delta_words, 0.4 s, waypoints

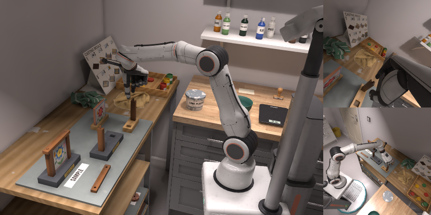R -117 761 1521, -3 100 4, 28 -3 96, 26, tips 21 33 177, 22 100 178, 9 61 105, -14 57 94, -30 55 85. Base. Camera 981, 3 48 87, 100 -6 0

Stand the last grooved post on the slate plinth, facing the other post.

R right 11 down 25 away 29 tipright 2t500500500i500499500m499501500r500500500l500500500
